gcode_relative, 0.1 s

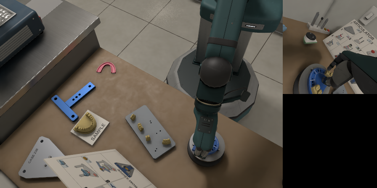R 712 71 73, 1 0 -100, 100 9 1, 15, tips 15 25 124, 15 66 126, 6 44 71. Camera 987 71 797, -45 -27 -85, -39 92 -9

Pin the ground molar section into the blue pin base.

G91 G1 X0.0 Y0.1 Z1.5 A0.0 B0.0 C0.0 S13.4
